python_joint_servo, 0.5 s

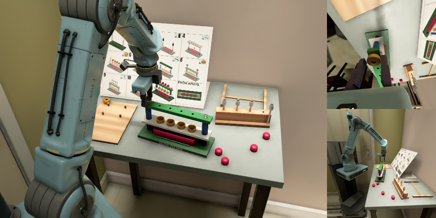R joints -18 24 11 111 -21 53 80, 468 207 149, 0 0 -100, 88 48 0, 36. Torso joints 523. Base. Camera -27 -457 736, 50 60 -62, 75 -66 -3
arm.servo_j([-0.319, 0.422, 0.195, 1.932, -0.361, 0.929, 1.404])
arm.gripper.move(0.036)
torso.move(0.523)
base.move(0.000, 0.000, 0.000)

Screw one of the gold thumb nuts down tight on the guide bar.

arm.servo_j([-0.126, 0.435, 0.486, 1.967, -0.524, 0.933, 0.485])
arm.gripper.move(0.035)
